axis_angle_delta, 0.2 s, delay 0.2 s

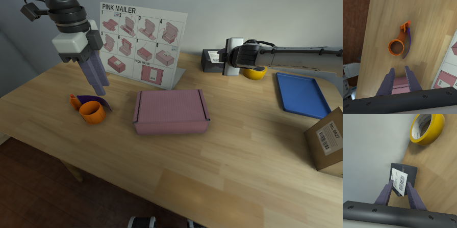R 763 -225 90, 87 0 -50, -50 0 -87, 44. L 497 218 141, -1 0 -100, 100 3 -1, 35. Base. Head 0 50. Camera 147 0 424, 64 0 -77, 0 -100 0

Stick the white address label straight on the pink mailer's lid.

right rotation: -0.03 -0.98 0.17 0.1; gripper: 0.0
left position: 0.0 0.0 0.0
